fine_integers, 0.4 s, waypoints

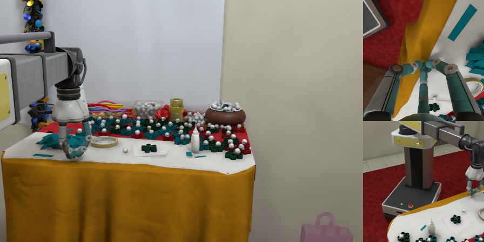R 504 574 798, 1 -1 -100, 80 60 0, 11, tips 0 -12 146, 12 7 147, -12 8 146. Camera 112 -353 1142, 62 74 -25, 77 -64 2
50359,57381,79833,13938,28077,-35,1089,0,-1151,14638,1231,730,14662,-1237,758,14624

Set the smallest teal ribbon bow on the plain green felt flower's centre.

50353,57386,83022,13937,28077,-34,0,0,-906,14522,902,556,14508,-898,582,14500
